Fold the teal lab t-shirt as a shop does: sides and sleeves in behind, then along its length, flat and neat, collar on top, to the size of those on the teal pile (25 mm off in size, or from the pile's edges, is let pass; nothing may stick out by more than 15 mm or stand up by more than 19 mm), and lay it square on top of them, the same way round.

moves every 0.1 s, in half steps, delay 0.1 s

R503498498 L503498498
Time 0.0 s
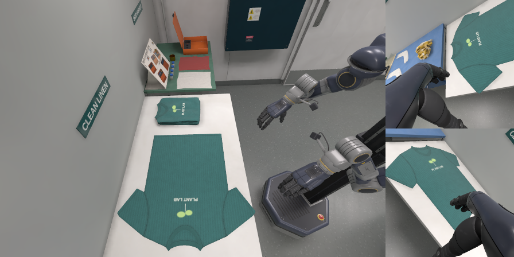C551 R595675395500600500406500467096t515488623i521606624m504606625r487607622l472604602e656676449 L594674317500600500594500533096t515512623i521394624m504394625r487393622l472396602e670681320

B503500498
B510500491
R500500500 B521499483
L496502498 B531498475
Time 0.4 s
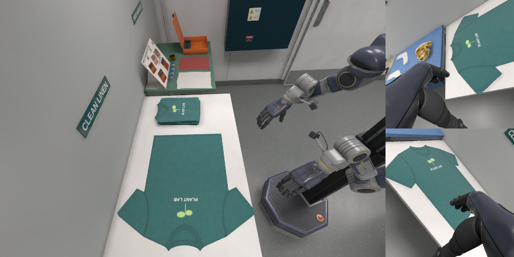C551 R594674396500600500405500468096t515488623i521606624m504606625r487607622l472604602e654676449 L591673318500600500595500532096t515512623i521394624m504394625r487393622l472396602e667681320

B539497468
B546497462
B551497458
B553496456
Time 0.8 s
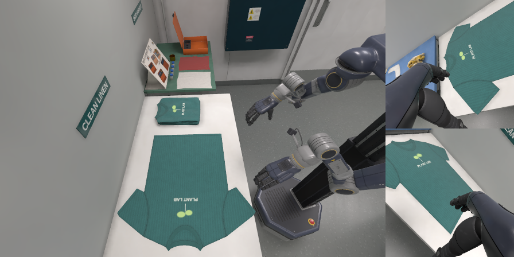C551 R577675404500600500402500480096t515488623i521606624m504606625r487607622l472604602e644676449 L565674327500600500598500520096t515512623i521394624m504394625r487393622l472396602e640681319

B553496456
B552496457
B548496460
B542497465
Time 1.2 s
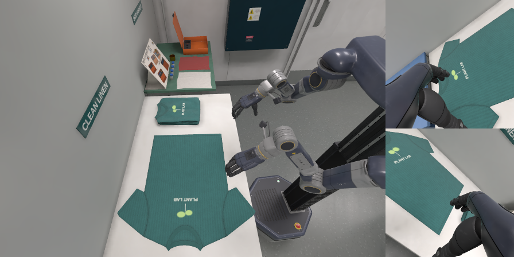C551 R563675414500600500400500492096t515488623i521606624m504606625r487607622l472604602e636676450 L541674338500600500600500508096t515512623i521394624m504394625r487393622l472396602e619681322

B535498471
B527498478
L508498497 B517499486
hold
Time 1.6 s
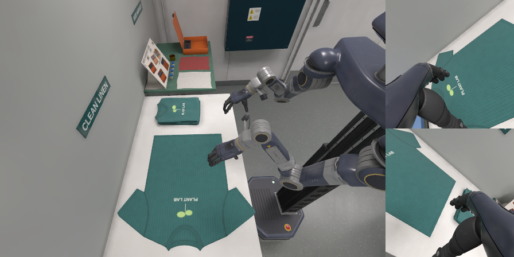C551 R553675422500600500400500500096t515488623i521606624m504606625r487607622l472604602e629676452 L526674348500600500600500500096t515512623i521394624m504394625r487393622l472396602e600681326

hold
hold
hold
hold
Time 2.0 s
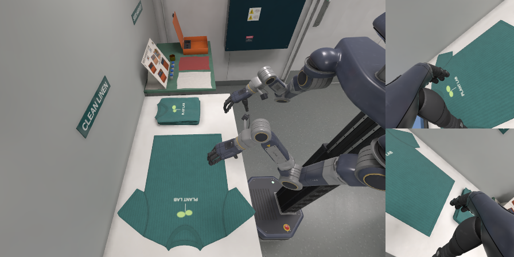C551 R554674422500600500400500500096t515488623i521606624m504606625r487607622l472604602e628676452 L527674349500600500600500500096t515512623i521394624m504394625r487393622l472396602e599681326

hold
hold
hold
hold
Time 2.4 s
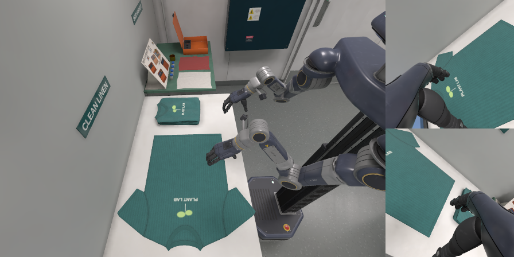C551 R553675422500600500400500500096t515488623i521606624m504606625r487607622l472604602e628676452 L525674349500600500600500500096t515512623i521394624m504394625r487393622l472396602e598681326

hold
R494500509500506500500 L499506483
R483500521500512500500 L495514466
R476500528500516500500 L494520452
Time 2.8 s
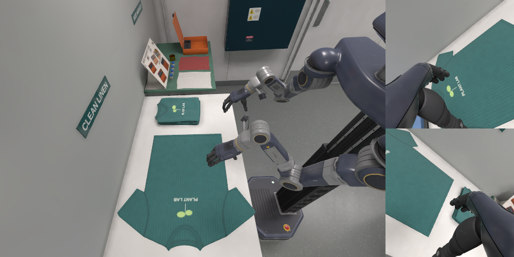C551 R552675424500600500400500503096t515488623i521606624m504606625r487607622l472604602e628676452 L525675347500600500600500500096t515512623i521394624m504394625r487393622l472396602e599681326

R474502532500518500500 L494522446
R473502538501520502500 L494524442
R472500539501522502500 L494526439
R467500543501522502500 L493528435
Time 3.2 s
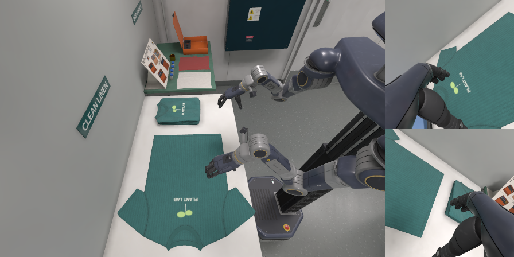C551 R545675433500600500402500520096t515488623i521606624m504606625r487607622l472604602e624674454 L523681333500600500600500500096t515512623i521394624m504394625r487393622l472396602e602684319

R467502545500524500500 L492530430
R465504547500526500500e479486516 L491530429
R465502547501526502500 L491530429
R467500545501524502500 L491532429
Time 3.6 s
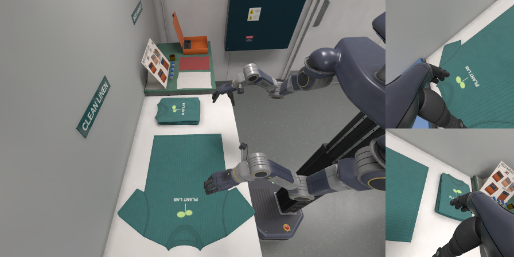C551 R538676442500600499407501536096t515488623i521606624m504606625r487607622l472604602e621672457 L521687320500600500600500500096t515512623i521394624m504394625r487393622l472396602e605686315

R467500545501524502500 L492532430
R467502543501524502500 L492528433
R469502541501522502500 L492526436
R472502539500520500500 L494526442
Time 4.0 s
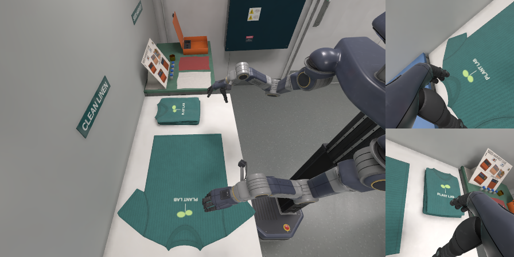C551 R530677452500600499415500552096t515488623i521606624m504606625r487607622l472604602e615669459 L519694305500600500600500500096t515512623i521394624m504394625r487393622l472396602e607687312

R475500537500518500500 L494524446
R479500529503516500500e480484510 L496520452500502500500
R483500523503514500500e484486509 L498514461
R492498513500508500500 L499508478
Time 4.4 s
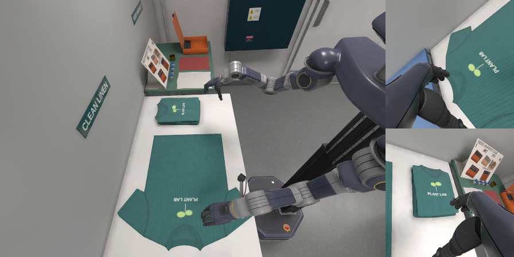C551 R524677460500600500423500563096t515488623i521606624m504606625r487607622l472604602e611666461 L517699294501600500600499499096t515512623i521394624m504394625r487393622l472396602e607687310

R500498503
hold
R503498498501500502500
hold
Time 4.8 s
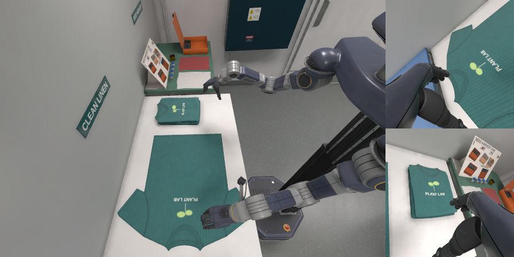C551 R523677461500600500424500565096t515488623i521606624m504606625r487607622l472604602e609665461 L517700293500600500600500499096t515512623i521394624m504394625r487393622l472396602e606687309

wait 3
R503498498 L503498498
hold
hold
R503498498
hold
hold
R501510494500496500500t500503501i500499500m500499500r500498500l500499501 L502508496t500497501i500501500m500501500r500502500l500501501
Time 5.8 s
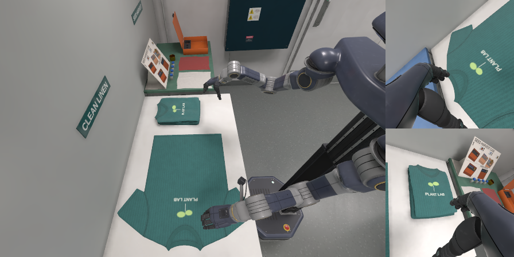C551 R523677461500600500424500565096t515488623i521606624m504606625r487607622l472604602e610666461 L517700293500600500600500499096t515512623i521394624m504394625r487393622l472396602e606687309

R500524490500492500500t500509502i500496501m500497500r500496500l500497502 L501516494t500491502i500504501m500503500r500504500l500503502
R499532486500490500500t500504501i500498501m500498500 L502522493t500497501i500502501m500502500
R498536484500490500500t500512503i500493502m500494500r500496500l500497502 L501524492t500488502i500507502m500506500r500504500l500503502
R497540482500488500500t500499500i500497501m500497500 L500528493t500501500i500503501m500503500
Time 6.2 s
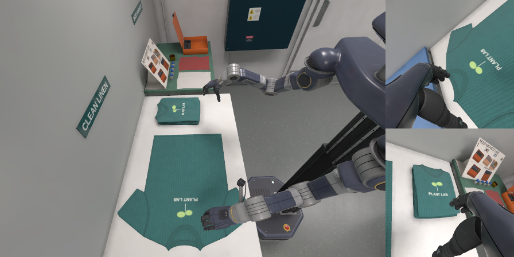C551 R523682459500600500421500561094t515494625i521603625m504604625r488603622l472602604e611668459 L517703292500600500600500499094t515506625i521397625m504396625r488397622l472398604e608687309

R497544482500486500500t500504501i500496501m500499500r500496500l500497501e518516487 L500530493t500496501i500504501m500501500r500504500l500503501
R497548480500486500500t500512501i500494501m500499500e518516487 L500532493t500488501i500507501m500502500
R496550478500486500500t500500499i500497499m500495500r500496500e517518482 L500534493t500499499i500503499m500505500r500504500
R496552478501484502500t500498498m500495500l500499501e517518482 L500536490l500501501
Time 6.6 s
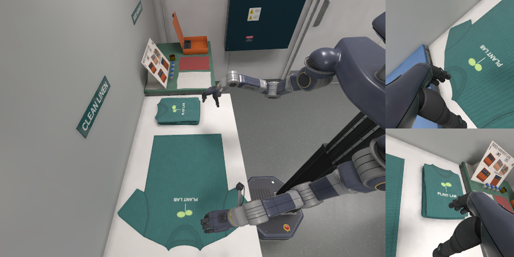C551 R522692456500600500415500553085t515500626i521598626m504601625r488599622l472598605e615672456 L516710290500600500600500499086t515501626i521403626m504399625r488401622l472402605e610688308

R496554478501484502500t500494499i500503499m500499500r500496500l500497502 L500538490t500504499i500498499m500502500r500504500l500503502
R496556478500484500500t500511501i500495501m500496500 L498538491t500487501i500506501m500505500
R496556478498484501500t500503500i500496500m500495500r500496500 L498538491t500498500i500502500m500501500r500504500
R495558476498484501500t500500499i500497500l501498501 L500540490t500494500i500504500m500502500l501502501
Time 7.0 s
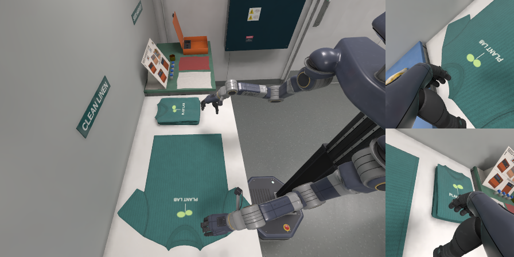C551 R520706451500600500409500541077t515504626i521594626m504596625r488595622l472596607e619677450 L515719289501600500600499499074t515495626i521407626m504405625r488405622l472404607e612689308

R495558476500482500500t500496498i500499499m500495500r500496500l501497501 L500540490t500505498i500499499m500503500r500503500l501503501
R495558476500482500500t500500499i500498499e506506491 L498538491t500503499m500501500r500503500
R495558476501484502500t500505500i500497500m500498500r500496500l500496501e505504494 L498538491t500495500i500504500m500504500r500504500l500504501
R494556479501484502500t500503500i500498500m500497500 L500538493t500497500i500503500m500503500
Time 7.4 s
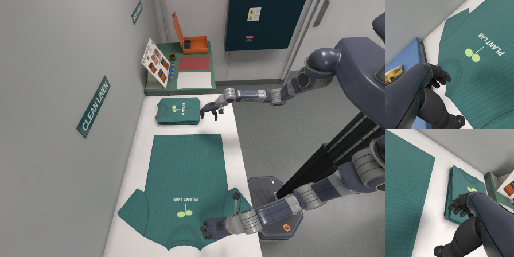C551 R518718446500600500404501529074t515502624i521591625m504590625r488591622l473593608e621678448 L515727287501600500600499499074t515497624i521408625m504407625r488408621l473407608e613689307

R494554479500484500500t500508500i500496500r500496500l500496501 L500536493t500494500m500502500r500504500l500503501
R496552478500484500500t501517500i500491500m500495500l500498501 L498536491t500486499i500507500m500504500l500502501
R497550480498484501500t500504500i500495500m500495500r500496500l500496501 L498534491t500497500i500505500m500505500r500504500l500504501
R495548481498486501500t500505500i500496500 L500532493r500503500
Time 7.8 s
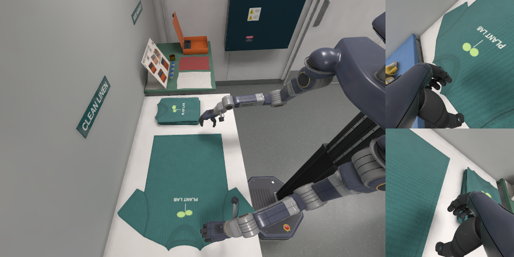C551 R517730441501600500402500517061t515511624i521586625m504587625r488587622l473589609e620679447 L514736285501600500600499499064t515490625i521412625m504410625r488413621l473411609e613689307

R497546482501488502500t499496500m500497500r500497500l500497500 L500530493t500503500i500503500m500505500r500504500l500504500
R498540484501488502500t500502500m499500500r500497500l500498500 L500528493t500498500i500501500m500501500r500503500
R498536484500488500500t500507499i500496500m500499500r500496500l500496500 L501524494t500490499i500504500m500501500r500504500l500503500
R498532487500490500500t500501500i500499500l500497500e483494508 L501522494t500498500m500503500
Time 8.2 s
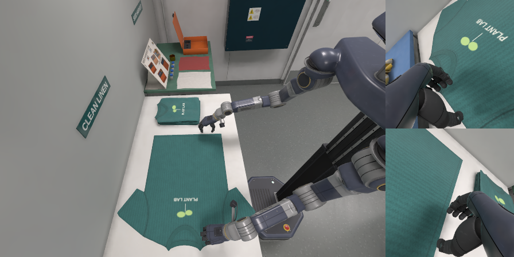C551 R516741438500600500400500507054t515513625i521582625m504583625r488583622l473585610e619679446 L513743284500600500600500499056t515488624i521417626m504416625r488417621l473416609e612689307

R499526488500492500500t501509499i500494500m500496500 L501518494t500494500i500504500l500502500
R500514493t500496500i500499500 L503510498t501486498i500510499m500507499
Rm500497500 Lt500503500i500501500m500503500
L503500500i500498500
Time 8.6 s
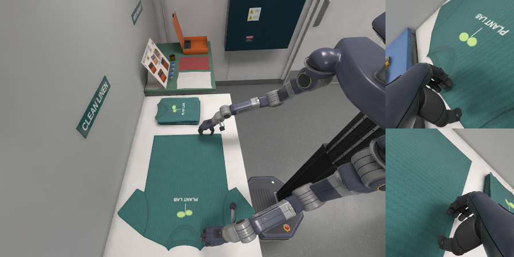C551 R515747435501600500400501501046t515519624i521578625m504580625r488580622l473582610e616679447 L513747283500600500600500499038t516476624i521425625m504421625r488420622l473418609e612688307

hold
hold
R500504500 L500502500t500501500
R500508500 L500508500
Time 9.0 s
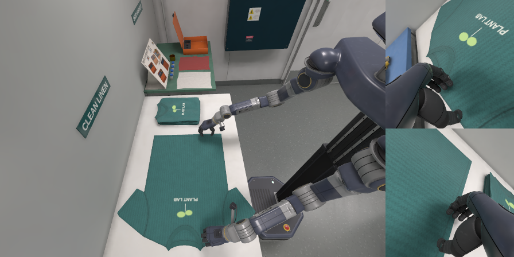C551 R515747435500600500400500501050t515514624i521579625m504579625r488580622l473582610e616679446 L513747283500600500600500499050t515486624i521421625m504421625r488420622l473418609e611688307

R503510500 L500510500
R503510500 L501512502
R502512499 L501512502
R500512500 L501512502
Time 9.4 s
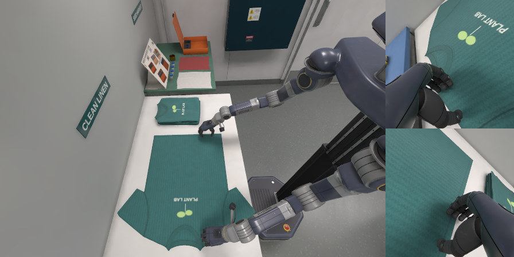C551 R515749435501600500400500501050t515514624i521579625m504579625r488580622l473582610e616679446 L513749283500600500600500499050t515486624i521421625m504421625r488420622l473418609e611688307

R500510500 L500510500
R500508500 L500508500
hold
hold
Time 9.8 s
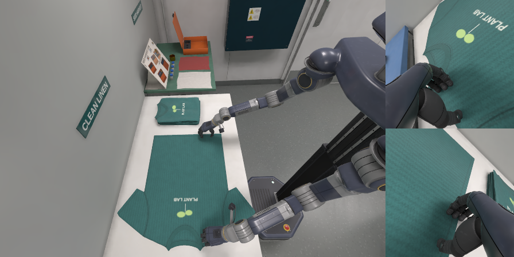C551 R514751436500600500400500501050t515514624i521579625m504579625r488580622l473582610e615679446 L513751283500600500600500499049t515486624i521421625m504422625r488420622l473418609e611688307

R503502500500500503500r500497500l500497500 L504504499500500503500t500499500i500501500r500504500l500503500
Rt500509500i500496500m500498500r500493500l500494500 Lt500492499i500504500m500502500r500507500l500506500
R504502499500500503500t501520497i500490499m500495499 L504504499500500503500t501481497i500510499m500505499
Rt502530493i500484497m500492498l500496500 Lt502470493i500515497m500508498r500504500l500504500
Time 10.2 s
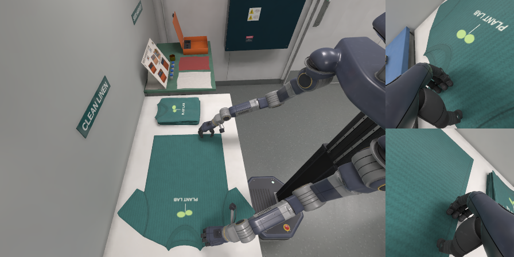C551 R514751436499600500400499501049t515515624i521578625m504579625r488578622l473579610e616679445 L513751283498600500600502499048t515485624i521422625m504422625r488423622l473421609e612688307

R502504499500500503500t502527493i500485497m500491498r500495500l500496500 Lt502474493i500515497m500509498r500504500l500504500
Rt501511497i500491498m500493499r500494500l500494500 Lt501489498i500509499m500507500r500506500l500506500
Rt499497502i500498501m500495501r500493500l500493500 Lt500503502i500503501r500507500l500507500
Rt499492504r500494500l500494500 Lt499508504i500500501r500506500l500506500
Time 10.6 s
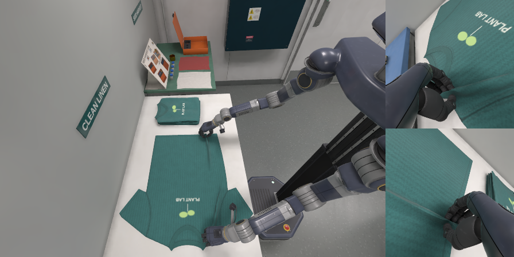C551 R514752436497600500400497501008t517544618i521563623m504569623r488571622l472573610e616680445 L513752283498600500600502499007t517456618i521437623m504432623r488429622l472427609e612689307

Rt499490504i500502501m500500501r500498500l500498500 Lt499510503i500497501m500499501r500502500l500502500
Rt499487503i500507501m500504501r500504500l500504500 Lt499513503i500494501m500496501r500496500l500496500
Rt499485503i500509501m500506501r500508500l500508500 Lt499515503i500491501m500494501r500493500l500492500
Rt499485502i500509501m500506501 Lt499514502i500491501r500493500
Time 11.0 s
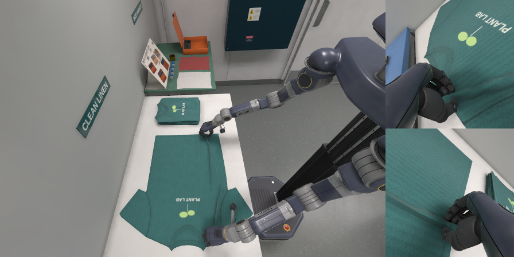C551 R514752436497600500400497501017t516534622i521565624m504568624r488567622l472569610e617680445 L513752283497600500600503499018t516467622i521435624m504432624r488433622l472431610e612689307

Rt499487502i500507501m500505501 Lt499512502i500493501m499495501
Rt500488501i500503500 Lt500510501i500495500m500498500
Rt500490501i500500501m500501500 Lt500509501i500497500
Ri500499500 Lm500501500
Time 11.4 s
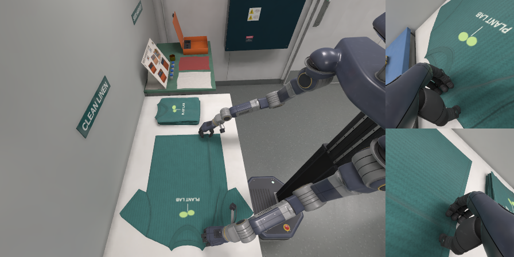C551 R514751436497600500400497501037t515522624i521574625m504574625r488574622l472576610e616679445 L513751283497600500600503499037t515478624i521426625m504426625r488426622l472424610e612688307

Rt500499501i500497500m500497500r500498500l500498500 Lt500501500i500503500m500503500r500502500l500502500
Rt501509499i500496499r500495500l500495500 Lt501489499i500504500m500502500r500504500l500504500
Rt502520496i500491498m500495499 Lt502477495i500510498m500504499
Rt502528492i500488497m500494498r500496500l500496500 Lt503468490i500514497m500506498r500503500
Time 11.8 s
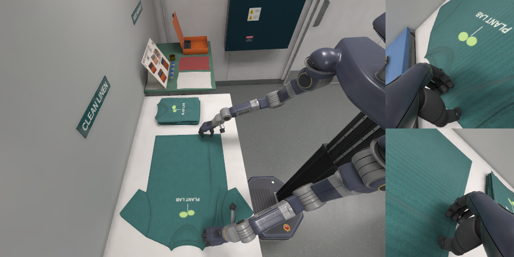C551 R514751436497600500400497501037t515520624i521572625m504572625r488572622l472574610e616679445 L513751283498600500600502499038t515480624i521427625m504428625r488428622l472426610e612689307

Rt501519495i500491498r500497500l500497500 L500504500t502477493m500507498r500504500l500503500
Rt500505500i500497500r500496500l500496500 Lt500495499i500505500m500504500r500504500l500504500
Rt499494503m500499501r500495500l500495500 Lt499506504i500500501r500505500l500506500
Rt499491503i500501501 Lt499509504i500499501m500501501r500504500
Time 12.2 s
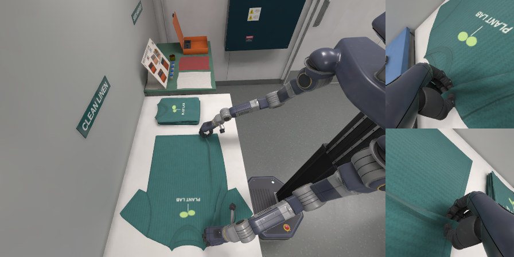C551 R514752436497600500400497501007t516542620i521562623m504566623r488566622l472568610e616680445 L513752283498600500600502499004t517455619i521438623m504435624r488433622l472431610e612689307

Rt499493502i500501501m500499501r500497500l500497500 Lr500504500l500504500
Rt500493502i500502501m500500501r499500500l501500500 Lt499507502i500498501m500499501r500501500l501500500
R502500499t500492502i500504501m500502501r500504500l500504500 Lt499510502i500496501m500497501r500497500l500496500
Rt500490502i500506501m500503501r500506500l500506500 Lt499512502i500494501m500496501r500494500l500494500
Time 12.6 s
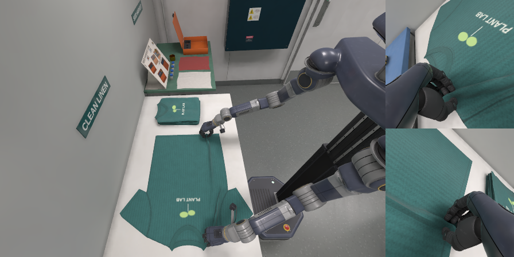C551 R514752436497600500400497501014t515535622i521563624m504566624r488563622l472565610e617680445 L513752283497600500600503499012t516463622i521437624m504435624r488437622l472435610e612689307

Rt500491502r500506500l500506500 Lt500511502i500494501
Rt499491502i500504501m500503501 Lt500510502i500495501m500497501
Rt500497501i500501500m500501500r500498500l500498500 Lt500504502r500501500l500502500
Rt500503500i500498500m500499500r500494500l500494500 Lt500496500i500501500m500501500r500505500l500505500
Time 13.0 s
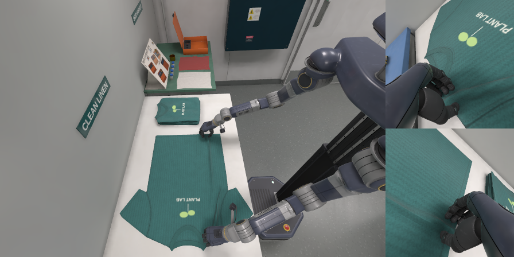C551 R514751436497600500400497501026t515528624i521569626m504569625r487569622l472571610e616680445 L513751283497600500600503499027t515473624i521431625m504431625r488431622l472429610e612688307

Rt501509498i500495499m500497499 Lt501490498i500505499m500503499
Rt501510498i500494499m500496499r500496500 Lt501486497i500507499m500504499
Rt501511497i500494498m500496499r500498500l500498500 Lt501487496i500507498m500504499r500502500l501502500
Rt501513496i500492498m500495499 Lt501486495i500508498m500505499r500502500
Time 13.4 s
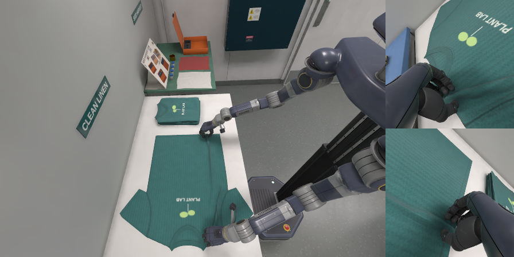C551 R514752436497600500400497501017t516534623i521565625m504567625r487563622l472566610e616680445 L513752283498600500600502499016t515465623i521435625m504434624r488436622l472434610e612689307

Rr500498500l500498500 Lt501491497r500503500l500502500
Rt501515494i499491497m500495498r500498500l500498500 Lt501489496i499508498m500504499l500502500
Rt501511496i499492498m500495499r500497500l500497500 Lm500504499l500502500
Rt502514494i499490497m500495499 Lt502486494i499511497m500505499r500502500l500502500
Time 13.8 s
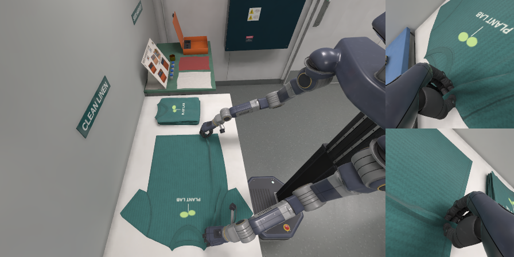C551 R514752436497600500400497501001t516545620i521559623m504561623r487561622l472563610e617680445 L513752283497600500600503499002t516456620i521439624m504438624r488439622l472437610e612689307

Rt502514493i500489496m500495499r500498500 Lt502485493m500506499r500502500l500502500
Rt502516493i500487496m500494499r500497500l500498500 Lt502484492i500512496m500506498r500503500l500502500
Rt502517492l500498500 Lt502483492i500513496m500507498l500502500
Rm500494498l500498500 Lt502482492r500503500l500502500
Rt502518491i499486495m500493498r500497500l501497500
Rt502519491 Lt502481491i499514495m501507498r500503499l500502500
